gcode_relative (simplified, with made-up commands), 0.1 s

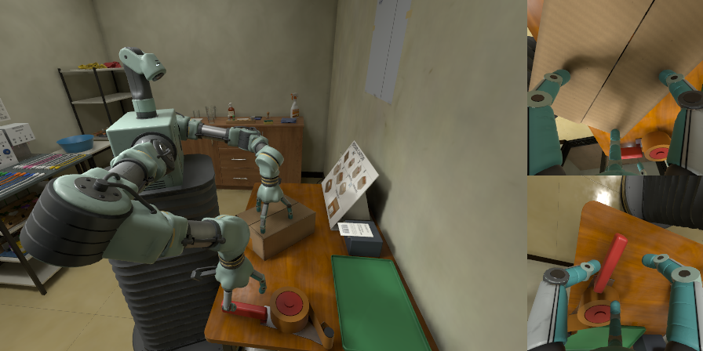R 218 -427 86, 3 12 -99, 56 82 12, 83, tips 0 -33 147, 44 26 146, -56 33 147. L 394 -162 118, 0 0 -100, 99 -15 0, 136, tips 0 75 146, 66 -38 146, -66 -38 147. Base. Camera 182 -881 662, 23 87 -44, 96 -27 -3

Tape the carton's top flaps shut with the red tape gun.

T1 G91 G1 X-0.3 Y-0.2 Z-6.1 A0.0 B0.0 C0.0 S83.1
T2 G91 G1 X0.0 Y0.0 Z0.0 A0.0 B0.0 C0.0 S121.1
